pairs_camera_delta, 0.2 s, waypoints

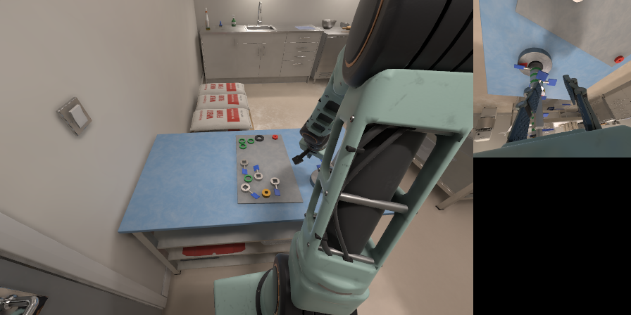R 326 4 709, 40 29 87, -71 -50 50, 54. Base. Camera 680, 0 -71 -70

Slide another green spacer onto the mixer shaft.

position x=-77 y=-22 z=+58 rotation rx=-0.4 ry=-2.2 rz=-2.4 | base forward=+0 left=+0 turn_left=+0.0
